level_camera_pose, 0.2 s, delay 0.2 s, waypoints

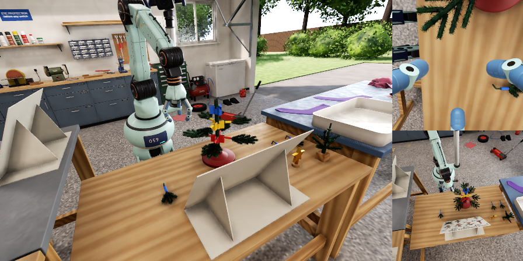R -102 283 755, -1 100 7, 2 7 -100, 70, tips 0 -43 146, 37 22 146, -37 22 146. Base. Camera 537, -4 43 90, 100 8 0
R475571439499600507502507400070t500500500i500500500m500500500 B500500500

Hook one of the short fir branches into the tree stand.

R464587401499600504462503407073t500499501i501501501m499501501
